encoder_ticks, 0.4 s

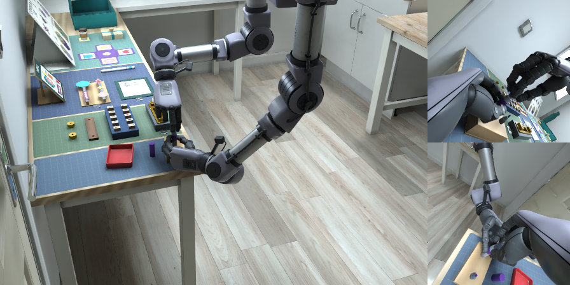R joints -11 2 98 -141 87 89, 295 -83 120, -1 0 -100, 1 100 0, 15, tips 15 32 124, 22 61 126, 5 63 125, -12 42 57, -28 39 52. L joints -11 -9 56 119 -56 -57, 299 -78 75, 14 -99 0, -99 -14 0, 10, tips 15 -34 124, 21 -59 125, 5 -59 125, -12 -43 55, -28 -40 51. Torso joints 707. Base. Camera 444 1184 854, -18 -83 -53, -98 21 1
1921,2075,3162,445,3042,3063,15,15,32,124,22,61,126,5,63,125,-12,42,57,-28,39,52,1927,1946,2684,3405,1413,1394,10,15,-34,124,21,-59,125,5,-59,125,-12,-43,55,-28,-40,51,707,0,0,2048

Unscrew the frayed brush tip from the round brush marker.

1767,2037,3293,317,2732,3494,16,15,32,125,21,62,126,5,62,125,-12,40,65,-27,37,59,1927,1946,2683,3406,1414,1393,0,18,-63,112,21,-43,119,5,-48,120,-12,-43,56,-27,-40,50,707,0,0,2048
